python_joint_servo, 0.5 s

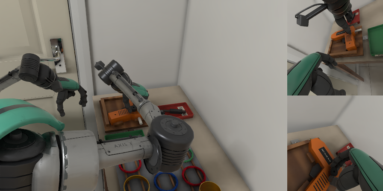R joints 80 36 -81 101 40 -86 83, 563 -103 57, -1 0 -100, 95 -32 -1, 18, tips 14 30 124, 24 64 125, 6 63 125, -10 41 57, -22 41 52. L joints 41 30 -47 135 22 -103 51, 406 49 93, 0 0 -100, -98 18 0, 66, tips 15 -6 124, 24 -88 125, 7 -87 125, -10 -40 66, -21 -39 59. Torso joints 233. Base. Camera -71 -519 659, 70 41 -58, 53 -85 3
right.servo_j([1.396, 0.620, -1.419, 1.760, 0.690, -1.509, 1.457])
right.gripper.move(0.018)
right.move_thumb(0.014, 0.030, 0.124)
right.move_index(0.024, 0.064, 0.125)
right.move_middle(0.006, 0.063, 0.125)
right.move_ring(-0.010, 0.041, 0.057)
right.move_little(-0.022, 0.041, 0.052)
left.servo_j([0.716, 0.525, -0.824, 2.351, 0.379, -1.802, 0.887])
left.gripper.move(0.066)
left.move_thumb(0.015, -0.006, 0.124)
left.move_index(0.024, -0.088, 0.125)
left.move_middle(0.007, -0.087, 0.125)
left.move_ring(-0.010, -0.040, 0.066)
left.move_little(-0.021, -0.039, 0.059)
torso.move(0.233)
base.move(0.000, 0.000, 0.000)

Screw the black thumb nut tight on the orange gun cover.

right.servo_j([1.387, 0.412, -1.391, 1.553, 0.672, -1.859, 1.871])
right.gripper.move(0.017)
right.move_thumb(0.015, 0.030, 0.124)
right.move_index(0.024, 0.065, 0.125)
right.move_middle(0.007, 0.061, 0.125)
right.move_ring(-0.010, 0.042, 0.056)
right.move_little(-0.022, 0.041, 0.051)
left.servo_j([0.714, 0.525, -0.826, 2.348, 0.377, -1.800, 0.888])
left.gripper.move(0.067)
left.move_middle(0.006, -0.088, 0.125)
